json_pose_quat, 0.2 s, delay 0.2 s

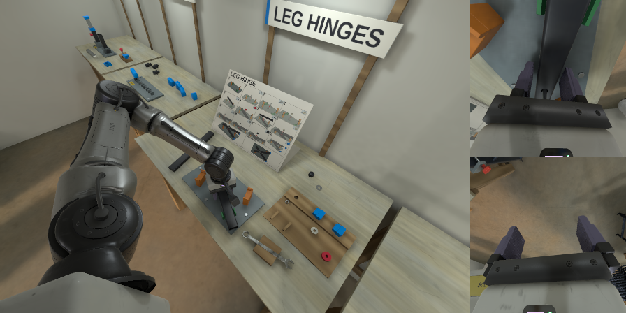R 299 -359 257, 0 0 -100, 0 -100 0, 94. L 282 429 25, 0 0 -100, -100 7 0, 47. Base. Head 68 49. Camera 189 72 647, 25 61 -75, 93 -37 0
{"right": {"position": [0.299, -0.359, 0.257], "rotation": [0.000, -1.000, 0.000, 0.000], "gripper": 0.094}, "left": {"position": [0.282, 0.429, 0.025], "rotation": [0.000, 0.683, -0.731, -0.001], "gripper": 0.047}, "base": [0.000, 0.000, 0.000], "head": [1.187, 0.855]}

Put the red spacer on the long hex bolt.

{"left": {"position": [0.283, 0.428, 0.041], "rotation": [0.000, 0.683, -0.731, -0.002], "gripper": 0.039}, "head": [1.185, 0.855]}
